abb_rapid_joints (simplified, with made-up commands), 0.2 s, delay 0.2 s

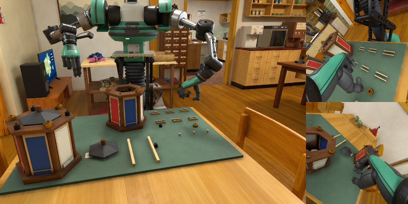R joints 27 65 -32 119 55 -62 23, 460 -240 276, 0 0 -100, 94 34 0, 16, tips 15 31 124, 24 62 125, 6 62 125, -10 40 66, -21 39 60. L joints 68 47 -93 58 124 -78 -116, 457 298 133, 0 0 -100, 42 91 0, 24, tips 17 -20 107, 17 -74 108, 6 -43 74, -10 -40 66, -21 -39 60. Torso joints 370. Base. Camera 1404 95 468, -94 2 -34, 2 100 0
T_ROB_R: MoveAbsJ [27.1,65.2,-32.4,119.2,54.9,-62.2,22.7], v10, fine, tool0;
T_ROB_R: g_MoveTo 15.9;
T_ROB_R: Set_thumb [14.7,31.1,124.0];
T_ROB_R: Set_index [23.7,61.9,125.5];
T_ROB_R: Set_middle [6.2,62.0,125.4];
T_ROB_R: Set_ring [-9.6,40.5,66.3];
T_ROB_R: Set_little [-20.8,39.3,59.8];
T_ROB_L: MoveAbsJ [68.5,47.4,-93.0,57.6,124.1,-78.1,-115.9], v10, fine, tool0;
T_ROB_L: g_MoveTo 23.7;
T_ROB_L: Set_thumb [16.6,-20.1,106.7];
T_ROB_L: Set_index [16.6,-74.3,107.5];
T_ROB_L: Set_middle [5.7,-43.4,74.2];
T_ROB_L: Set_ring [-9.7,-40.0,65.7];
T_ROB_L: Set_little [-21.5,-38.6,59.9];
Set_torso [370.2];
Set_base [0.0,0.0,0.0];

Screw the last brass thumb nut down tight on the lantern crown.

T_ROB_R: MoveAbsJ [27.0,65.2,-32.4,119.2,54.8,-62.2,22.8], v10, fine, tool0;
T_ROB_R: g_MoveTo 16.0;
T_ROB_R: Set_thumb [14.8,31.0,123.9];
T_ROB_R: Set_index [23.8,62.0,125.5];
T_ROB_R: Set_middle [6.2,62.1,125.4];
T_ROB_R: Set_ring [-9.7,40.6,66.2];
T_ROB_R: Set_little [-21.3,38.8,59.6];
T_ROB_L: MoveAbsJ [65.1,50.5,-91.1,59.1,127.1,-67.6,-105.8], v80, fine, tool0;
T_ROB_L: g_MoveTo 23.8;
T_ROB_L: Set_thumb [17.0,-20.4,106.7];
T_ROB_L: Set_index [16.6,-73.8,107.3];
T_ROB_L: Set_middle [5.7,-43.4,74.3];
T_ROB_L: Set_ring [-9.8,-40.7,65.0];
T_ROB_L: Set_little [-21.3,-38.6,60.0];
Set_base [-0.1,0.1,0.0];
